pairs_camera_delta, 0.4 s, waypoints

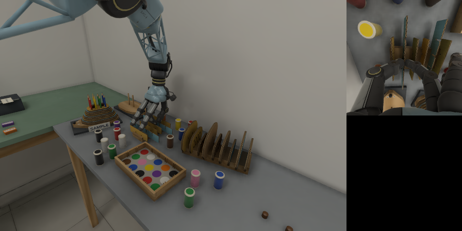R -80 22 886, -8 92 39, -68 24 -69, 0, tips 0 -12 175, 30 118 163, 0 9 177, -30 118 163. Base. Camera 477, 2 -89 -45

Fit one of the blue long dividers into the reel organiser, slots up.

position x=+2 y=-27 z=-36 thumb thumb_x=+0 thumb_y=+7 thumb_z=-3 index index_x=+0 index_y=-13 index_z=+8 middle middle_x=+0 middle_y=-13 middle_z=-5 ring ring_x=+0 ring_y=-13 ring_z=+8 | base forward=+0 left=+0 turn_left=+0.0
